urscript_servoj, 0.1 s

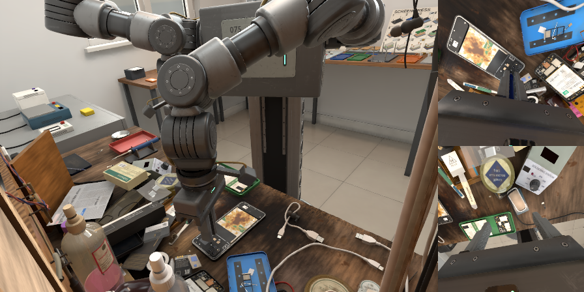R joints 109 19 -107 136 -70 5 49, 371 -140 92, 0 0 -100, -41 -91 0, 88. L joints 104 -8 -127 66 -59 28 77, 594 15 45, -1 1 -100, 100 -1 -1, 8. Torso joints 617. Base. Camera 912 215 425, -80 -39 -47, -38 92 -11
servoj([1.9016, 0.3376, -1.8632, 2.3671, -1.2237, 0.0925, 0.8484]) # right
rq_move(51) # right
servoj([1.8139, -0.1473, -2.2172, 1.1446, -1.0317, 0.4933, 1.3408]) # left
rq_move(236) # left
set_torso([0.617])
set_base([0.000, 0.000, 0.0000])

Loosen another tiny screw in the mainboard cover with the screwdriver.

servoj([1.8986, 0.3371, -1.8651, 2.3660, -1.2236, 0.0890, 0.8473]) # right
servoj([1.8160, -0.1502, -2.2255, 1.1463, -1.0231, 0.4941, 0.8388]) # left
rq_move(255) # left
set_torso([0.618])
set_base([0.000, 0.000, -0.0001])
